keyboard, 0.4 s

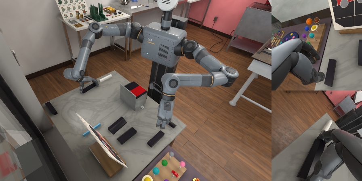R -318 840 885, 8 99 -7, 63 1 78, 96, tips 16 -21 118, 30 113 119, 6 112 122, -18 108 120. L 165 675 483, -4 99 13, 7 -12 99, 35, tips 16 -21 124, 26 -73 124, 6 -72 125, -13 -41 67. Base. Camera 854, 4 69 72, 100 -6 0

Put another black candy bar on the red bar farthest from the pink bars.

R> d1 r9 thumb 0 -1 0 index 0 -1 1 ring 0 -2 0
